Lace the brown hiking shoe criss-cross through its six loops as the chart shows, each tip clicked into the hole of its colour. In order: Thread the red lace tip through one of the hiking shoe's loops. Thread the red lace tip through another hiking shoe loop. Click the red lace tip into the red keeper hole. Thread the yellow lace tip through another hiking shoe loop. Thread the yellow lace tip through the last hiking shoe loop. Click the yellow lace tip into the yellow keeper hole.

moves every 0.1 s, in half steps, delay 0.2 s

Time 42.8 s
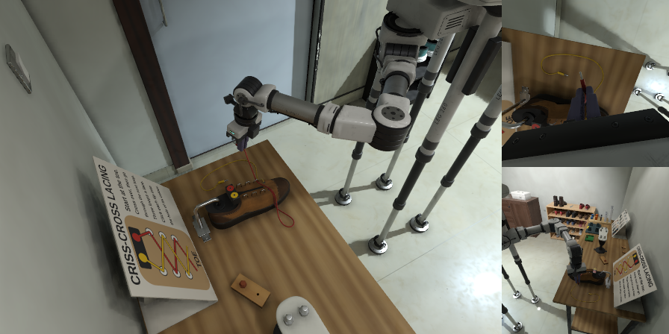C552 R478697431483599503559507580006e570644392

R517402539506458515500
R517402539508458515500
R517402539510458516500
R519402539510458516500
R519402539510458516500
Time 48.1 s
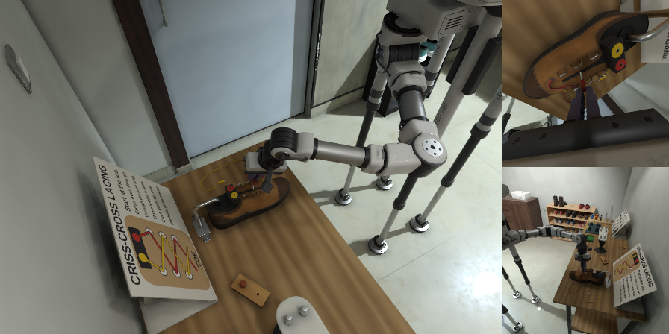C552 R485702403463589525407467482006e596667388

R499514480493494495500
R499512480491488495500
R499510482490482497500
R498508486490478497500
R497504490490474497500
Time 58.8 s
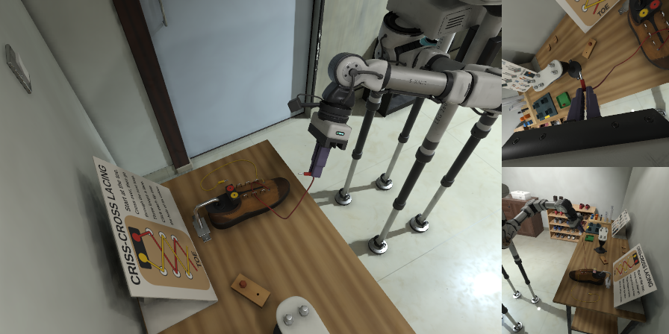C552 R523650364474584452481544588006e627623396

R462568541493540477500
R462568539493540477500
R462568539493540477500
R460568539493538477500
R460568539493538477500
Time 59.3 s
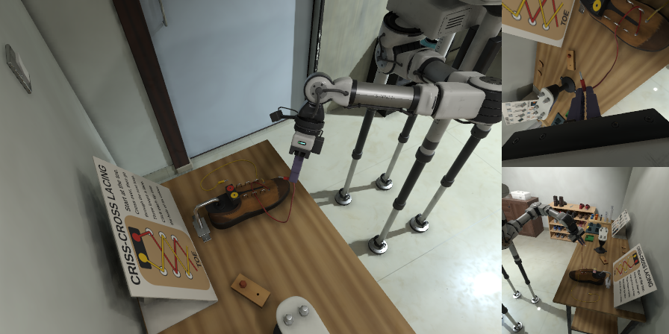C552 R512671375476586455528551581006e617626392

R458568539495536477500
R455562534497528477500
R450554527497518479500
R451544521497510481500
R453536516498502484500
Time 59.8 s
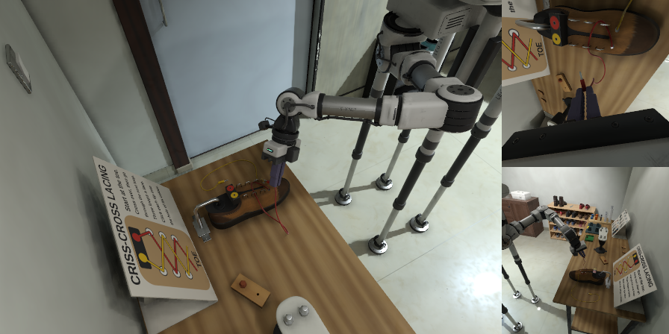C552 R500689385481589458562544565006e601629390

R454532512498498486500
R456530510498498486500
R460524509498498486500
R467518507497496490500
R481510505499498494500
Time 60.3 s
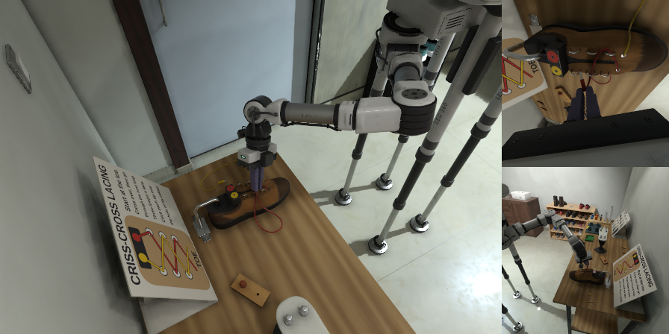C552 R488698389494590456569535563006e580631391

R494504501
hold
hold
hold
R493508507502500500500
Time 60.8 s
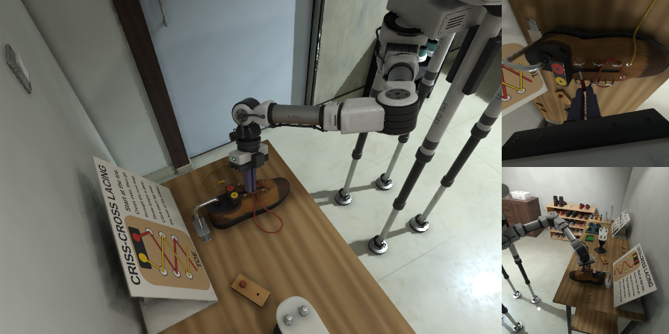C552 R484700390499590456569533564006e572633393

R486516512506500501500
R482518514508502501500
R482514512508506503500
R482510512507512505500
R482510512509518505500
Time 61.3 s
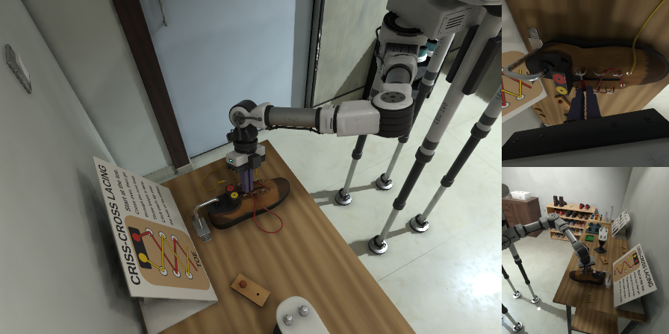C552 R481703392498591459570531565006e570635394

R487508508509522505500
R492504503509526507500
R494502501507528507500
R494504501505526507510e526522490
R496504501503516505508
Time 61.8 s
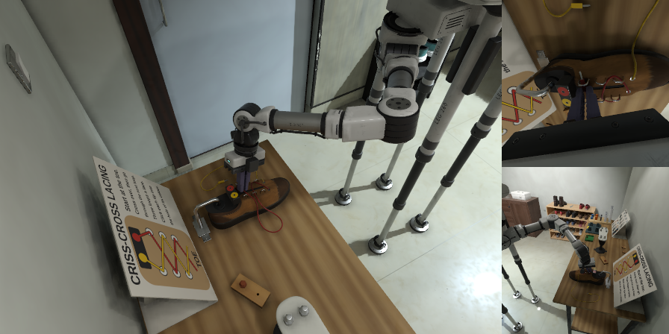C552 R478705394486594468580530552006e573638392

hold
hold
R500500500
hold
R500496500
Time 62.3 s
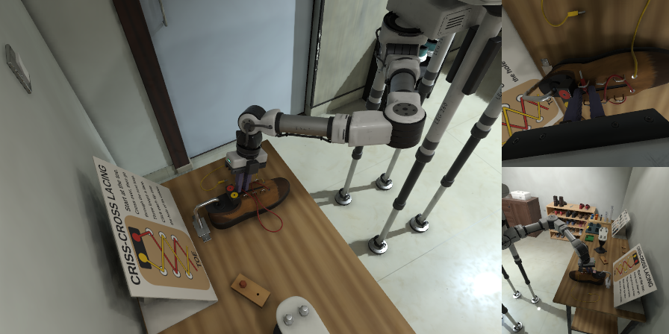C552 R477706394480594472584531545014e577641391

R503480507
R506466515498500500503
R496476526494502497500
R483498532489504494504
R480512529489504494500
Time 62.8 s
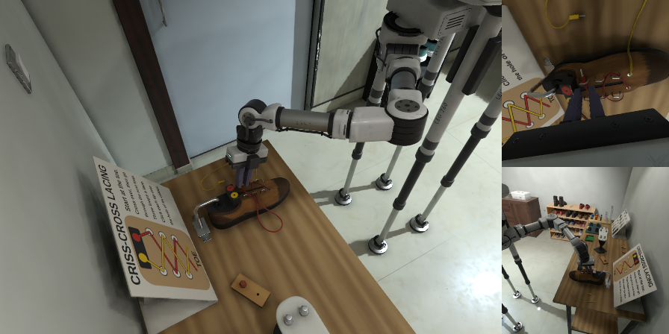C552 R478701396480594471584531545014e577638391

R485510522491502495500
R494504511
R497500506
hold
hold
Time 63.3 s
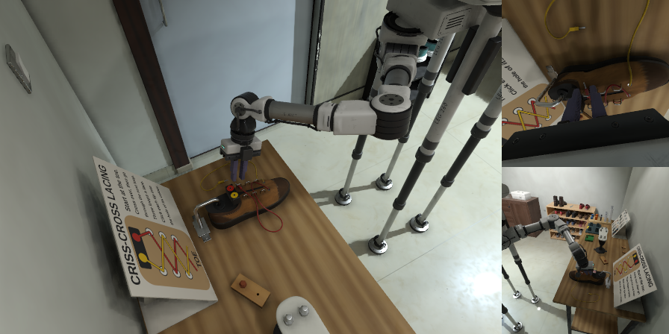C552 R474703402484592464586531540018e569636394

hold
R499512496
R497524493500498500500
R495526491
R497522493
R499512496
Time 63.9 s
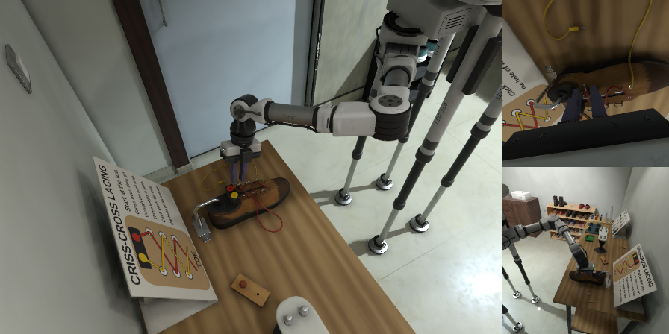C552 R474705402484592464586531541018e568638394

hold
hold
R500502498500500500482
hold
hold
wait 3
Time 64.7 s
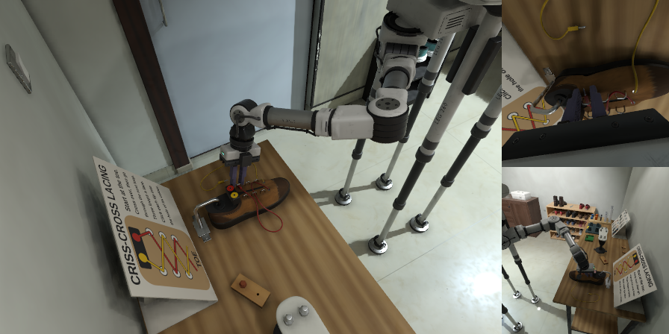C552 R473708401484592464586531541017e568639394

hold
hold
R492506515502496500500
R484510530504490503500
R480506540509478505500
R482498542515462510500
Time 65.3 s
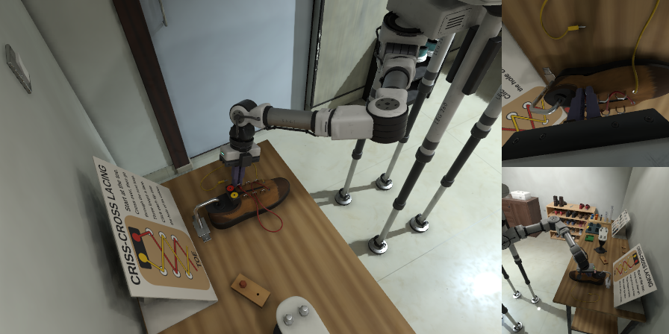C552 R473708402484592465585531542006e567640394

R484494542518454513500
R486498540521454511500
R486504538521454511500
R487512535521452511500
R490520531518452513500
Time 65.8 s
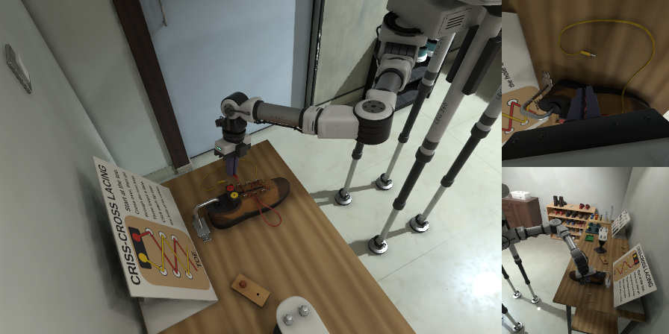C552 R468709413487595473564529571006e560643396

R492526529518452513500
R492532529520452513500
R490534527521452511500
R492536525521452511500
R492538525521454509500
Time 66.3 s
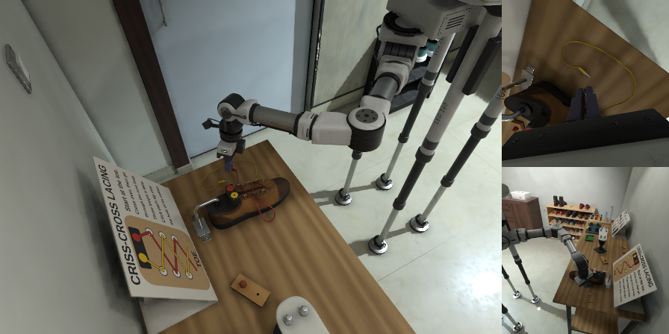C552 R465714421486598485522518596006e558651397

R493540523519460509500
R493540519515468506500
R496536512508480503500
R499528504502492500518
R502516500
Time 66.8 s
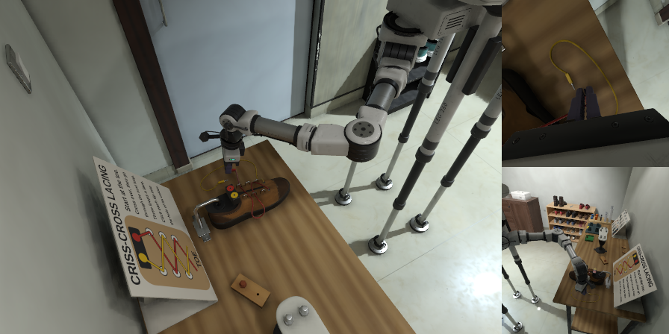C552 R463725427482598496482501598006e558661398

R500506500
hold
hold
hold
hold
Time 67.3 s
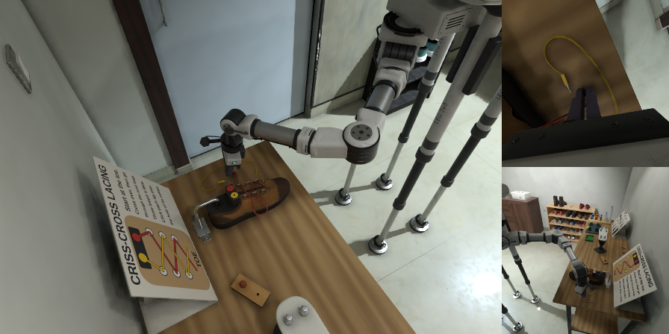C552 R463729428483598496479500598006e558663398

hold
R502498500500500502500
R506492501498500512500
R512488502494500525500
R514490502493502537500e570522474
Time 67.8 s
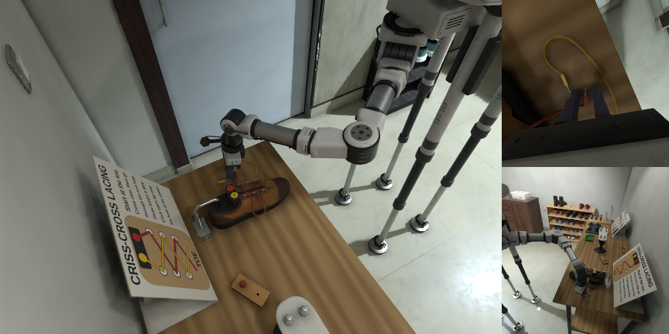C552 R463729428482598496479500598024e558663398

R514494504492502545500
R514494504491500547500
R514494504492500543500
R508496503494500527500
hold
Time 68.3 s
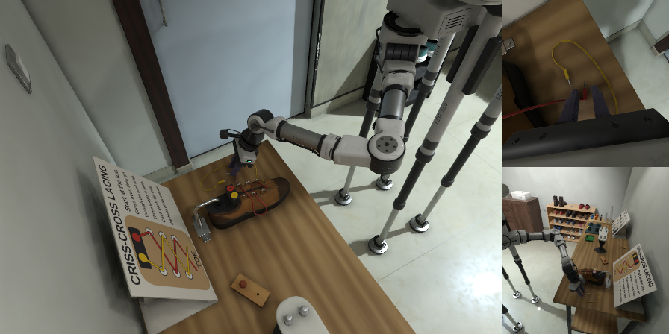C552 R467726428450586489479500598024e576669392

R500500500500500502500
R500500500
hold
hold
hold
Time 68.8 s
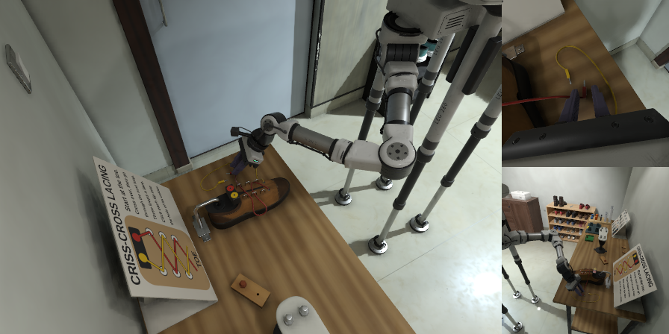C552 R468726429440579487479500598024e582673392

R505504497500518500500
R509506493500534500500
R503510492500532500500
R497514495500520500476
R494512499500510500500
hold
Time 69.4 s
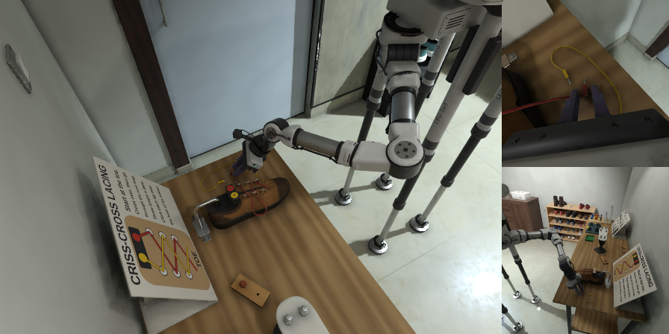C552 R469727428438579498497500600024e586671390

hold
hold
hold
hold
hold
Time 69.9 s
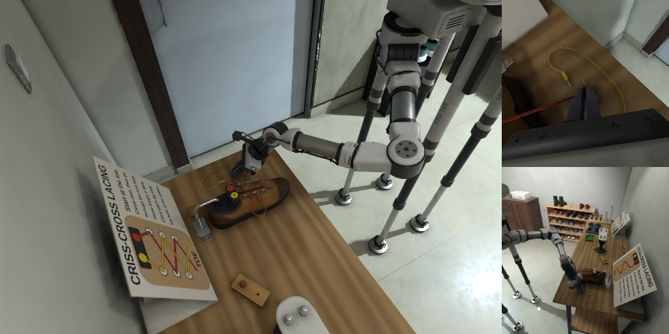C552 R468728427438578500501500600006e586670390

hold
hold
R499480508
R496454512500500498500
R496426514496504499500
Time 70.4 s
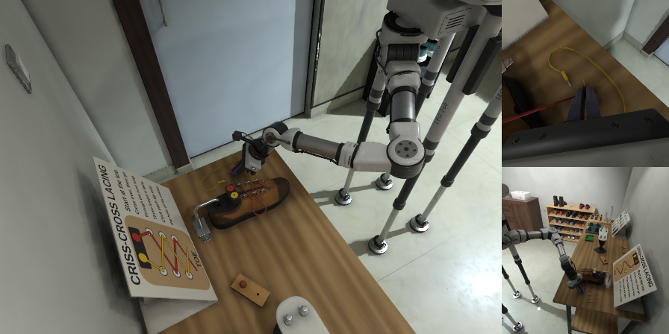C552 R468728427438579500501500600006e586670390

R498410516490508499500
R504400517482514497500e485414494
R510396518478520495500
R512394518475524494500
R512394518475524494500
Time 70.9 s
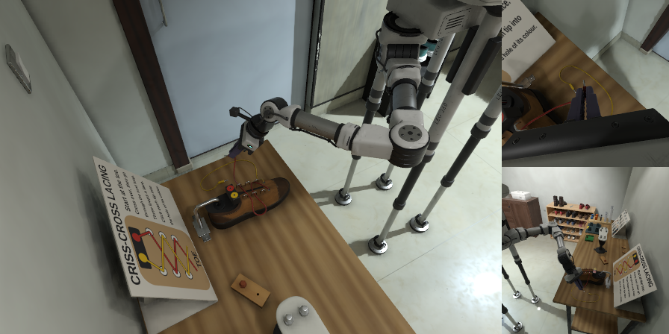C552 R468705432439579498509510599006e583656389

R510396518475524494500
R510396518475524494500
R512394516475524494500
R512394516475524492500
R510394516475524492500
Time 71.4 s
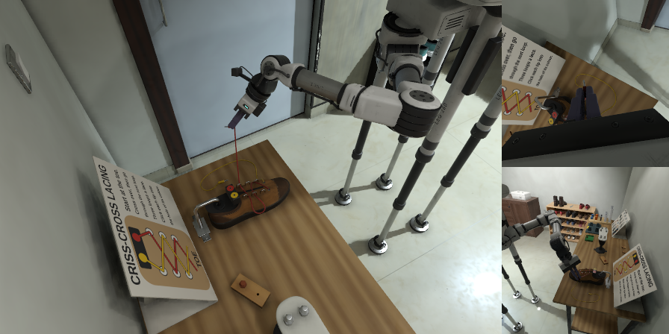C552 R471679436442581493530529591006e581632391

R510396518475526492500e484466516
R510398518475524492500e478480513
R510404516477522493500e470490512
R508424513483518494500e476488511
R505450507488512496500e486486510
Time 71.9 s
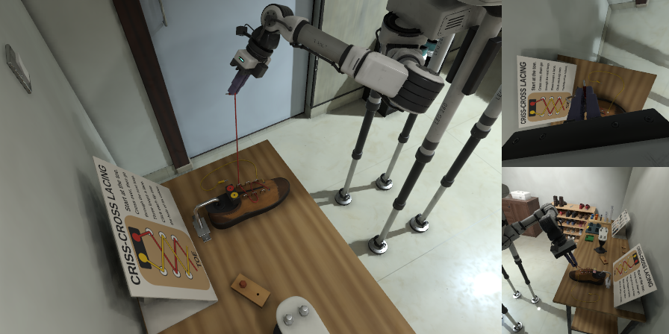C552 R474648441445582486553547570005e579618396

R502476502
hold
hold
hold
hold
hold
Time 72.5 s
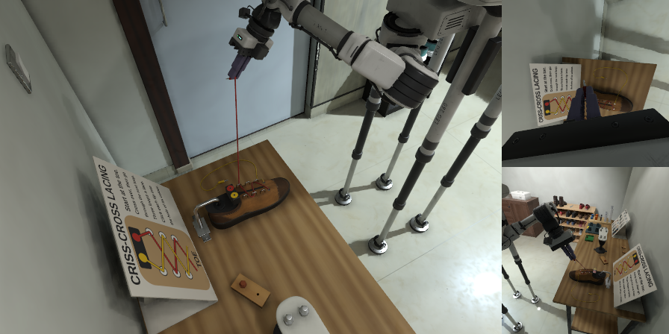C552 R475639442446583484559551562005e575616398

R496518483487508494500e484522496
R493536465471516490500e481530493
R489550452463522487500e490518497
R489552448458524484500
R491554446458526480500
R492554444459526478500
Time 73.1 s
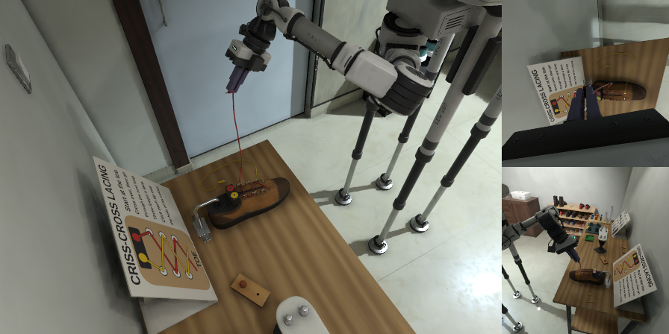C552 R474647435450582473570557543005e573620397

R490554444459524478500
R489554446459524478500e486514498
R491554446461524476500e480530495
R492556444462524472500e484518500
R489554446462522472500e483498508
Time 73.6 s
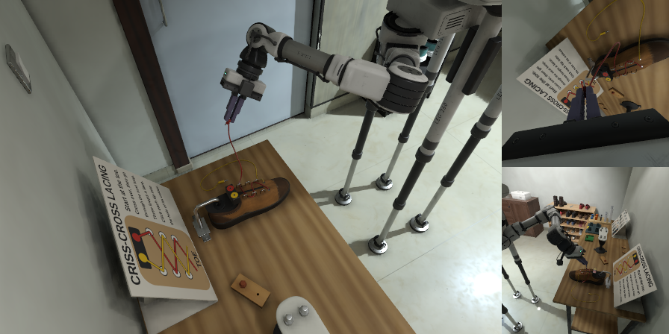C552 R471660421456578455586551506006e572620397

R489552448462522472500e480494509
R489552446462522470500e479498509
R491552446464520469500
R495552449470516471500
R499552453475514476500
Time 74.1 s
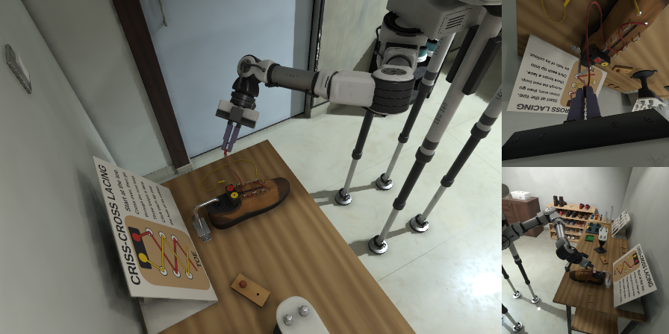C552 R468675407464569437593523473006e567622398

R505548462486508486500
R510540473495504495500
R511532479
R508526483500500500500
R505514491
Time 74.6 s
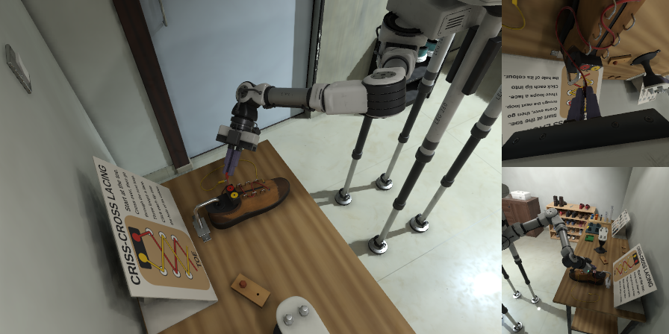C552 R469689395469562428592501461006e564624399

R502506498
hold
R500500500
hold
hold
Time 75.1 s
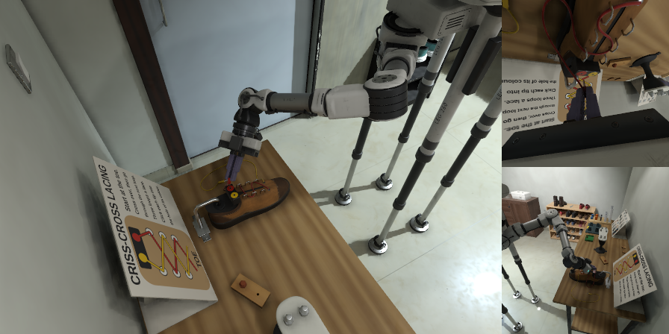C552 R470692393469562428592501461006e565626398

hold
R498508500
R498516502
R498520502
R500516500
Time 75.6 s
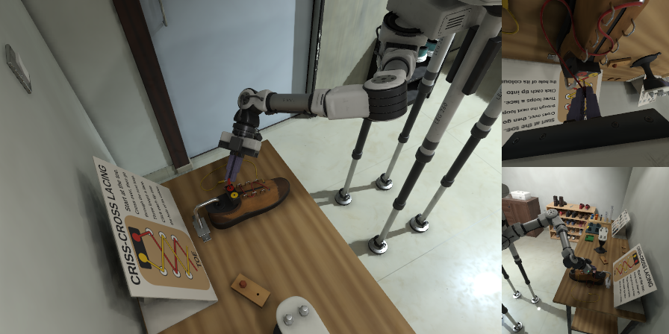C552 R469693393469562428592501461006e565626398

R500512500
R500514500
hold
hold
hold
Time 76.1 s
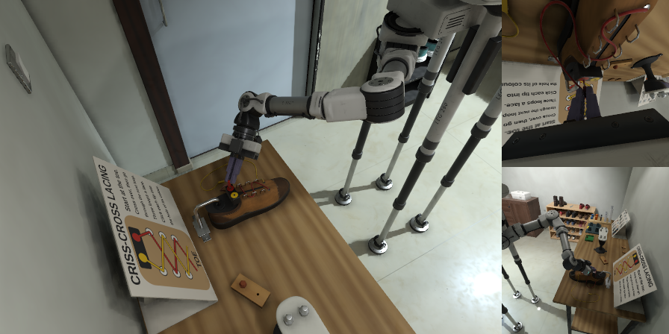C552 R469695393468560427592501461005e564628398

R498512498
R499510496
R500510500
R502510502
R502512502
R500514500
hold
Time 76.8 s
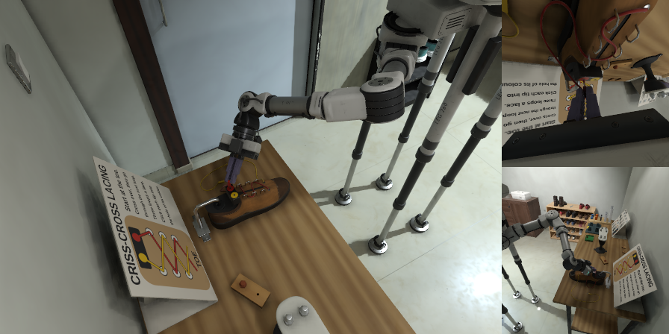C552 R469695393468560427592501461005e564628398

hold
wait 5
R500508500
R500502500
R502498500
R502496502
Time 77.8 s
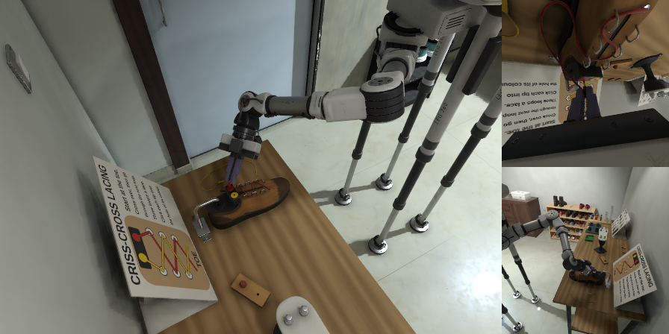C552 R469695393469561427592501461005e563628398

R501500504
R502506502
R500510500
R500510500
R500508500
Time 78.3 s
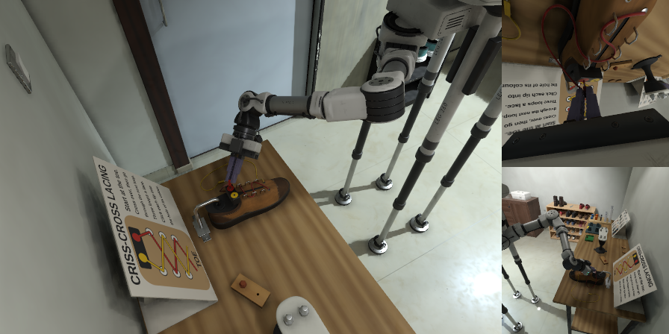C552 R470695394469562428592500461005e564627398

hold
hold
R500512500
R500520500
R500524500
R500526500
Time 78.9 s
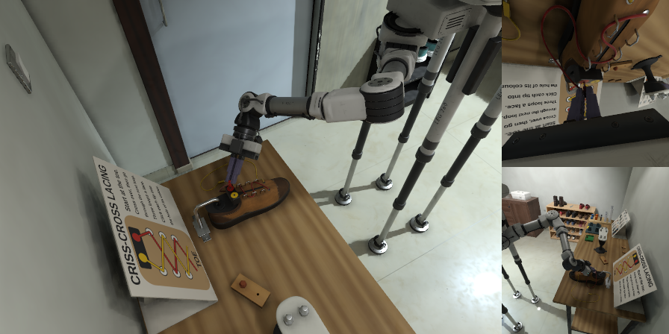C552 R470696394469561427592501461005e563628398

R500528500
hold
hold
R500520500
R500512500
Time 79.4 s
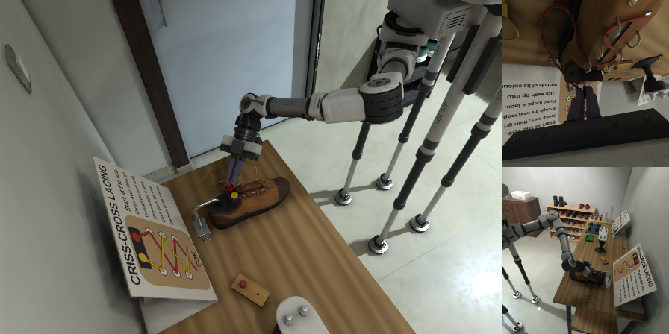C552 R470697394468559426592501461006e563629398

R500504500
R500496500
hold
hold
R500502500
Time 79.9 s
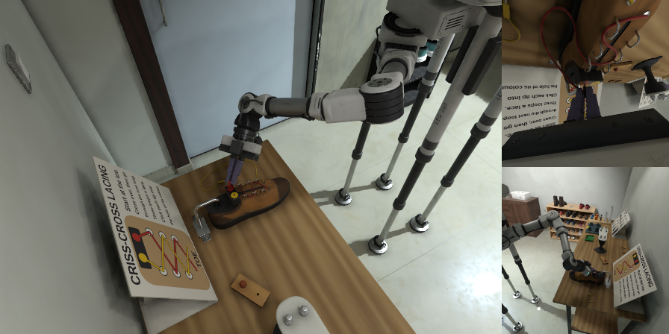C552 R469697394469562428592500461005e563628398

R500508500
R500514500
R500520500e499518496
R500526500
R500532500
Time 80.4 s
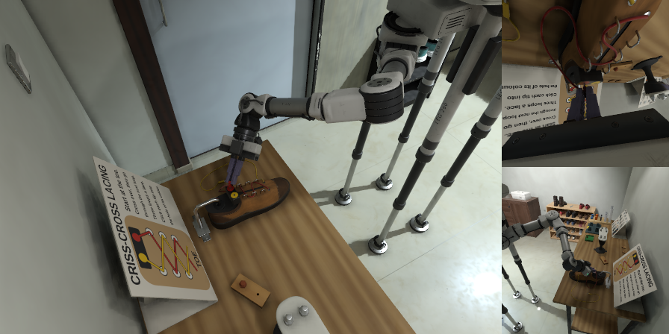C552 R470697394469561427592501461005e563628398

hold
R500532500
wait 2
R500524500
R500518500
R500512500
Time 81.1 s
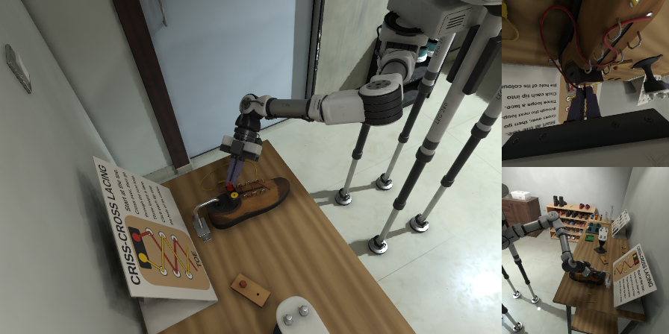C552 R470697394468559426592501461006e563630398

R500508500
R500502500
R500496500
hold
hold
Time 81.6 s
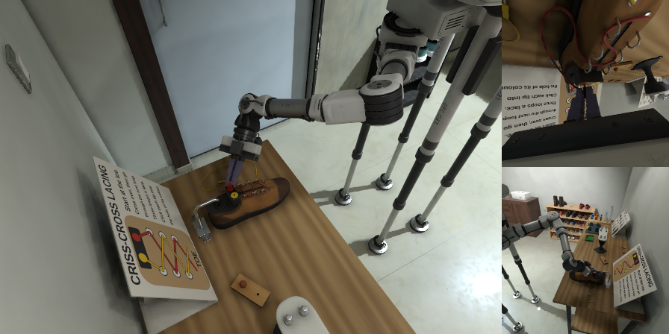C552 R469697394469561427592501461006e563629398

hold
hold
R500498500504500499500
R500498500511500495500
R498498498513500496500
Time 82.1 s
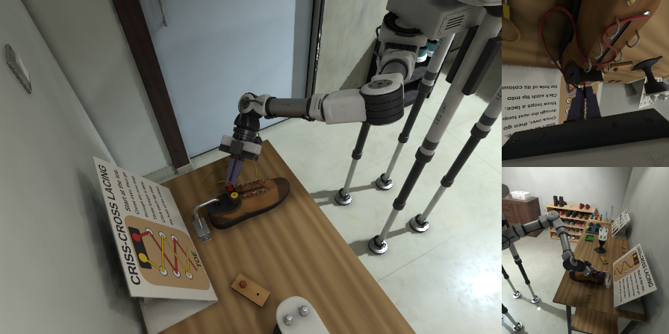C552 R469697394469562428592500461005e564629398

R498500498513500496500
hold
hold
R500500502
hold
